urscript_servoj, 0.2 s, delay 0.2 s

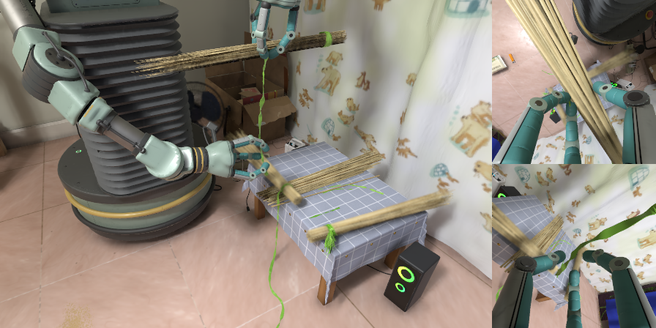R joints 58 -5 -121 43 -129 -42 -72, 493 237 411, 9 97 -21, 91 1 42, 31, tips 0 -23 146, 20 12 147, -20 12 147. L joints 106 47 -104 95 -102 105 -166, 486 250 671, -14 -13 -98, -99 0 14, 28, tips 0 41 147, 8 -10 147, -8 -10 147. Torso joints 25. Camera 1063 -102 834, -74 38 -56, 47 88 -2
servoj([1.0142, -0.0901, -2.1076, 0.7570, -2.2594, -0.7416, -1.2490]) # right
rq_move(199) # right
set_thumb([0.000, -0.023, 0.146]) # right
set_index([0.020, 0.012, 0.147]) # right
set_middle([-0.020, 0.012, 0.147]) # right
servoj([1.8474, 0.8129, -1.8163, 1.6652, -1.7797, 1.8307, -2.8956]) # left
rq_move(205) # left
set_thumb([0.000, 0.041, 0.147]) # left
set_index([0.008, -0.010, 0.147]) # left
set_middle([-0.008, -0.010, 0.147]) # left
set_torso([0.025])

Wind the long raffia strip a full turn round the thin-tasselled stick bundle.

servoj([1.0119, -0.1026, -2.1123, 0.7338, -2.2604, -0.7519, -1.2336]) # right
rq_move(202) # right
set_thumb([0.000, -0.024, 0.146]) # right
servoj([1.8486, 0.8124, -1.8164, 1.6640, -1.7788, 1.8327, -2.8971]) # left
rq_move(231) # left
set_thumb([0.000, 0.012, 0.136]) # left
set_index([-0.005, 0.010, 0.135]) # left
set_middle([0.007, 0.008, 0.135]) # left
